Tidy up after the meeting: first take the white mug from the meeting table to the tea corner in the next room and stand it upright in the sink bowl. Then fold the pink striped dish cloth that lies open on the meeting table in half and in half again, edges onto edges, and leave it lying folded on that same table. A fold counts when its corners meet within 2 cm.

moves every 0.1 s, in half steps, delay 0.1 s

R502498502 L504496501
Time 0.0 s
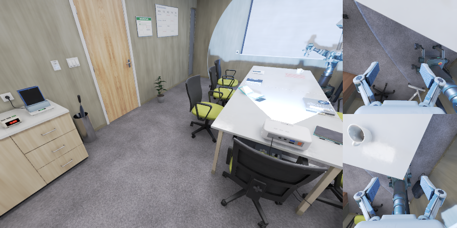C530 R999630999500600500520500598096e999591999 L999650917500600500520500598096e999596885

R502494502 L504494501
R504486501e497500492 L504486501e497482505
R504476501500500502500e497494492 L504476501e499468506
R506466501e499484490 L504466501500500502500e499456506
R506460501e501476490 L504458501e499448506
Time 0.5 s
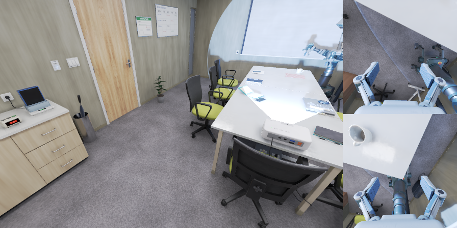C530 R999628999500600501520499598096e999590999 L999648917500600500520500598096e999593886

R504454501e502466488 L504452499e497440508
R502450502e502462486 L504448499e497438510
R500444502e502462484 L502444502e497440510
R502450502e502464486 L502448502e497444508
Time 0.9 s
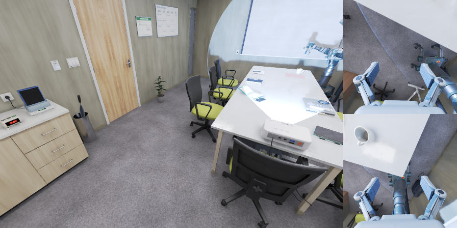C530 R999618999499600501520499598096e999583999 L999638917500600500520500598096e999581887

R503454504e502462488 L502452502e497446508
R502458502e503464490 L502456502e497450507
R502458502e503464490 L504456501e497450507
R502456502e503464490 L504456501e497450507
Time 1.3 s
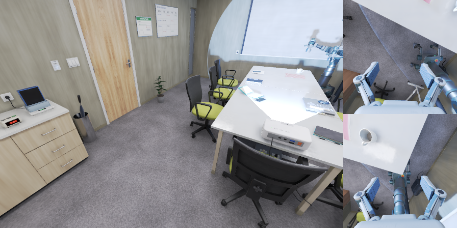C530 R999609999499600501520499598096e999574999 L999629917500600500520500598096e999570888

R504456501e501464490 L502456502e495452507
R504456501e501462490 L502454502e495452507
R502458502e501462490 L502456502e495452507
R502456502e501462490 L502454502e495452507
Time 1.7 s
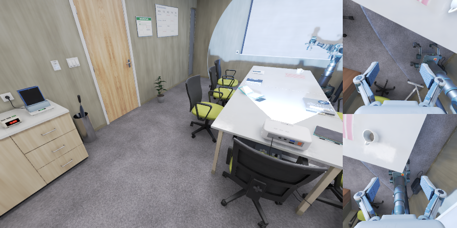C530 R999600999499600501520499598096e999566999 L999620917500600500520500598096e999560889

R502458502e501462490 L504456501e495454505
R502456502e501462490 L504454501e495452505
R502454502e499460490 L504454501e495452507
R502456502e499462490 L502456502e495454507
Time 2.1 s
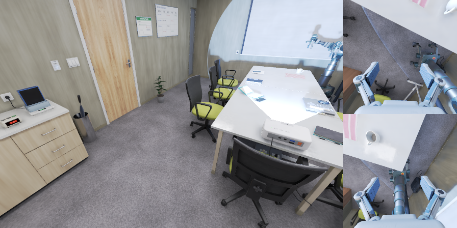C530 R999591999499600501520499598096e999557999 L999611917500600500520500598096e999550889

R503458504e499464490 L502456502e493456505
R503456504e499462492 L502454502e493456505
R504456501e499462492 L502454502e495454505
R504456501e499462490 L504454501e495454505
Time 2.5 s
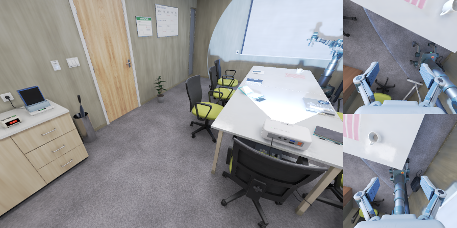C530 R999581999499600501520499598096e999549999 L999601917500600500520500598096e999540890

R504458501e499462490 L504456501e495458505
R502460502e497466490 L504460501e493462505
R502462502e497468490 L502460502e492462503
R502460502e497466492 L502458502e492460503
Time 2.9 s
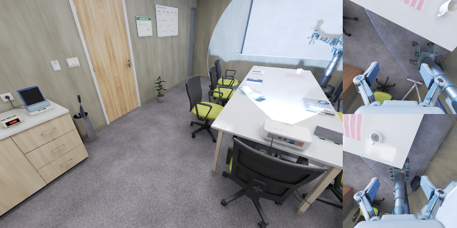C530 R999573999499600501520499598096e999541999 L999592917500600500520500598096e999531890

R504458501e497462492 L504458501e492458503
R505458503e497464492 L504460501e492458503
R505466503e497468494 L504464501e490460503
R502476502e495478495 L504474501e490470503
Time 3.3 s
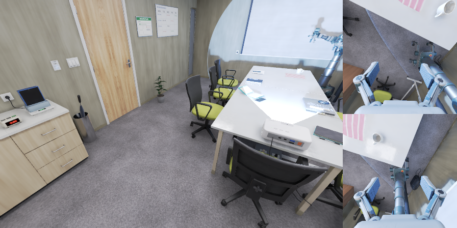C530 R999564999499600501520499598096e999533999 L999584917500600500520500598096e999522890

R502484502 L505484503e492484503
Le492496503
L502494502
hold
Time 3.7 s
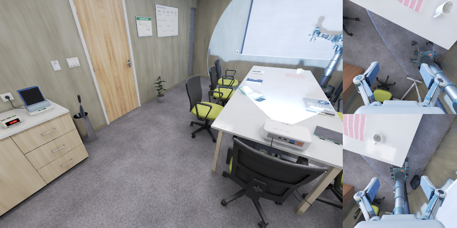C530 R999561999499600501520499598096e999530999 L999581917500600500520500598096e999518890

hold
L504494501
B506500500
B519500500
B535500500
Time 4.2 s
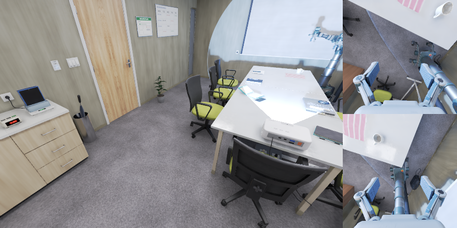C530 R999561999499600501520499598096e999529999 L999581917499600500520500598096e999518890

R489504506 L491500505498500498500 B546500500
B549500500
R497500505500500498500 B545500500
B534500500
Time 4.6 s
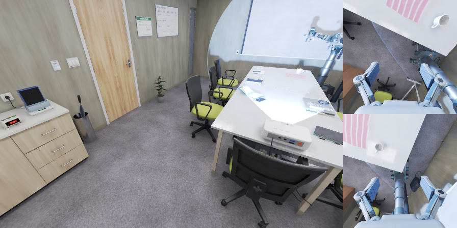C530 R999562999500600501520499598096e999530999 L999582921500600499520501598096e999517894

R520488497 B517500500
hold
hold
hold
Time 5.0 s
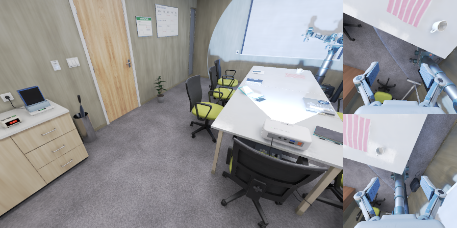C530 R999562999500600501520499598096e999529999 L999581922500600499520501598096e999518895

hold
hold
hold
hold
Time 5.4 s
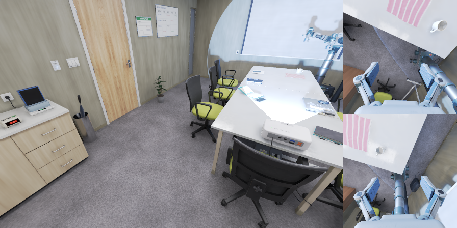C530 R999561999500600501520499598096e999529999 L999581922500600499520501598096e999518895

hold
R506496501
R502502500498500500500
R503512493493502497500
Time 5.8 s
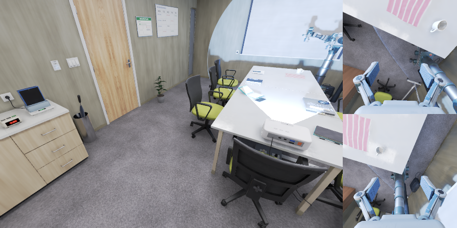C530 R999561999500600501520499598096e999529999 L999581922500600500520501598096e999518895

R506524487489502495500
R511534480483502494500
R516542471477504491500e495536509
R519548463472508488500e495542509
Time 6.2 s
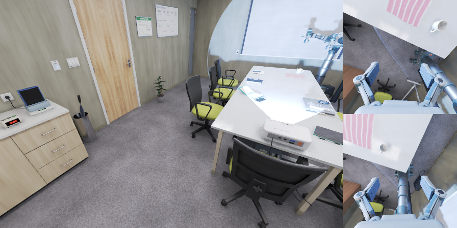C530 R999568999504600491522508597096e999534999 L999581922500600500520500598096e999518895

R524554456468510486500e495550511
R529558449463512483500e498562514
R536560444460516477500e500574516
R544558439456520472500e507580519
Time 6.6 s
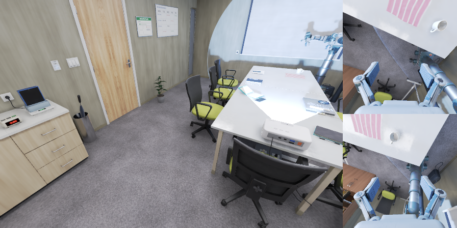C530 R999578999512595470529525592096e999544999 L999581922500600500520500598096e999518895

R551554436451524467500e511584521
R553544436450530461500e520590523
R556534437449534453500e528596524
R556528441448538447500e534598523
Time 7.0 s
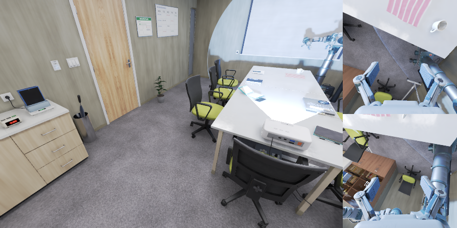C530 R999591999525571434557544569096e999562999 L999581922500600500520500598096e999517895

R553518448447542439500e544602524
R547510459448544433500e553604521
R538504470449546425500e563604519
R525498478450550418500e571600516
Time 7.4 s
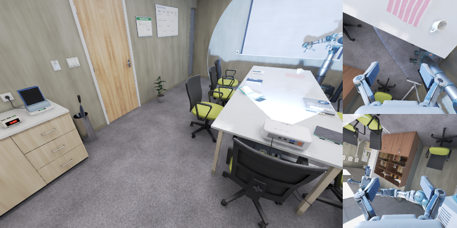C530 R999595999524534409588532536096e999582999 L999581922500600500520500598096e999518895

R508494489449552412500
R486486500448554408500
R462480514446556407500
R441478529445558409500
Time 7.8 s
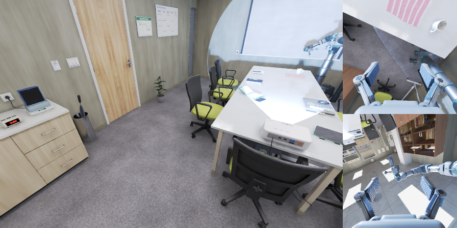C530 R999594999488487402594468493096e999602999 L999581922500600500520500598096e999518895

R428484547443560413500
R421494568441560415500
R424512588440560418500e571572445
R434532606438560418500e570564441
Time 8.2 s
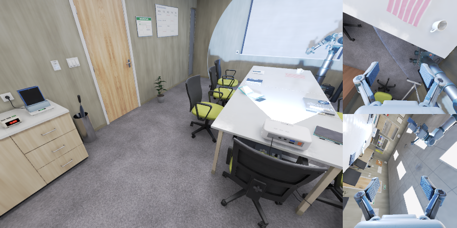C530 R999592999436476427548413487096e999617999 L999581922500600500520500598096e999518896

R449554621436560420500e572558439
R470578628436560422500e572550437
R496600628438562422500
R524614626439562424500
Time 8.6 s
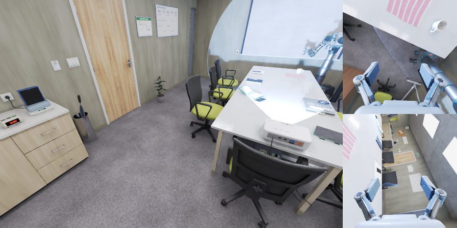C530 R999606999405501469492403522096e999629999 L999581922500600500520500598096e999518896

R549624618441560426500
R574628607445560429500
R594628594450560430500
R610620579454558434500e563510448
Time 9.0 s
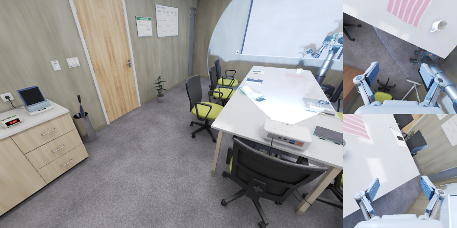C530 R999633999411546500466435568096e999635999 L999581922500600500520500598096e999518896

R623610565459556437500e560504455
R633598554463554441500e556502456
R637582541468550444500
R634568529472546447500
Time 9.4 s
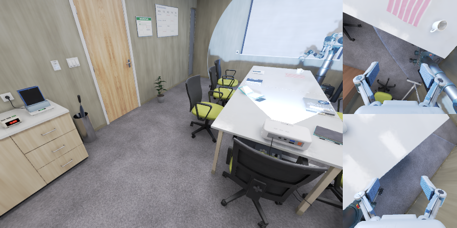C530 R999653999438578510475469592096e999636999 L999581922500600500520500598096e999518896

R628554522477542451500
R619542515479538454500
R608530509482534460500
R596522504487530465500e527492480
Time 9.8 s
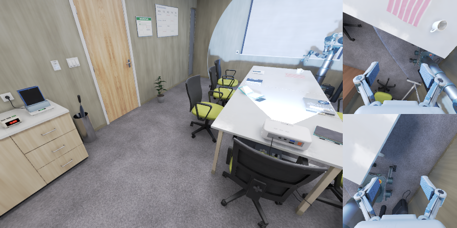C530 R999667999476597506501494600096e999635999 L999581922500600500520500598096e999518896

R581516504490524471500
R565510503493518477500
R549504501493514483500
R533502501496510488500
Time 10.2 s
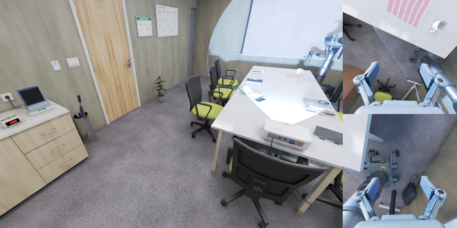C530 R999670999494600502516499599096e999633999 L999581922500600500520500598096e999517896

R516500502499504492500
R506498501
R502498502500500500500
hold
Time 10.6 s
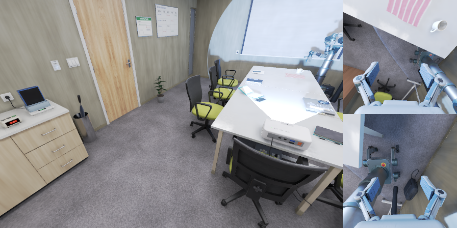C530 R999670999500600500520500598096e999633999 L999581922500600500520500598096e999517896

hold
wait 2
R502496502
R505496503
hold
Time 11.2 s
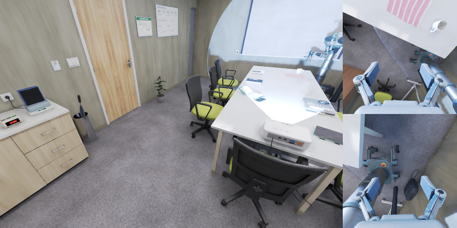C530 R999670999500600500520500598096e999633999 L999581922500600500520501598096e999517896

R502498502
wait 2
L502498500
L505498493
L506500485498500502500
L509504477497500505500
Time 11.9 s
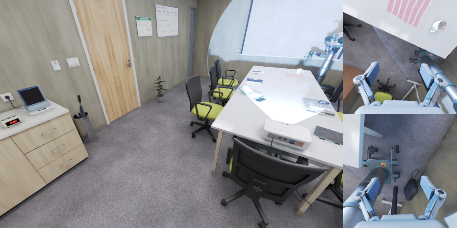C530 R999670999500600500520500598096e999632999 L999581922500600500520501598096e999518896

L512510468497500507500e519534477
L511512462497502507500e522546473
L512518458497502507500e524550472
L512524458495502509500e526558472
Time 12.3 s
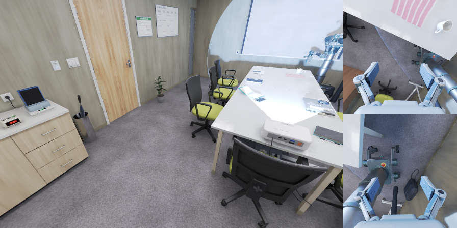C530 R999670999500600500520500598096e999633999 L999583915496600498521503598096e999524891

L510532460495502509500e526572472
L507538463495502509500
L504546469495502511500
L499552478495502511500
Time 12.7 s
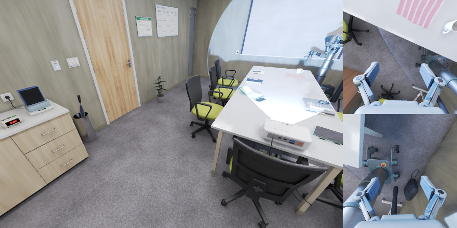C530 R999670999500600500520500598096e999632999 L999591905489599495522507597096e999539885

L492558489495502511500e504606499
L484562502495502511500e499608508
L476566518495504511500e489618522
L468566533497504510500e479620535
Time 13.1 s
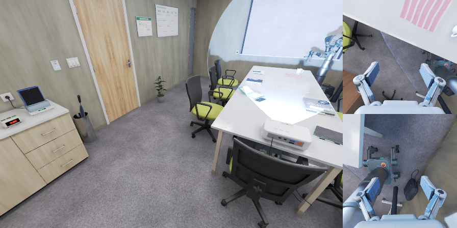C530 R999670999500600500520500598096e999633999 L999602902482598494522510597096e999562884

L462566548499502510500e471620549
L460566560499502510500e464616562
L458568573501502508500e462610574
L459576581503500504500e460600585
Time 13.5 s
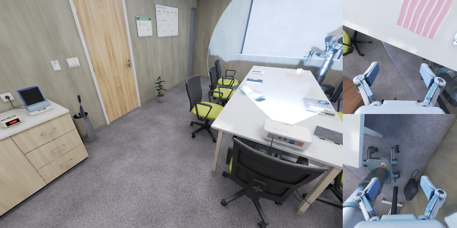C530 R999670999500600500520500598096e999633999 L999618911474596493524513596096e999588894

L466584588504500497500e459592595
L473590597505500493500e464584602
L481592608505500489500e469574607
L490592615504502487500e471564611
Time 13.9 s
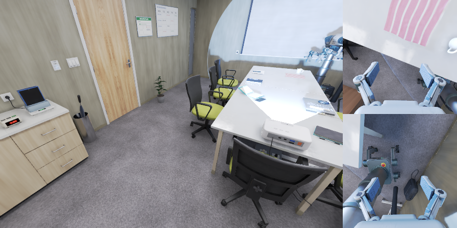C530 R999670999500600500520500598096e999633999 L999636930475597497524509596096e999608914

L499586621504506485500e478554612
L504576627502508486500e482542612
L509562632502508488500e483532609
L513550630500510488500e487524605
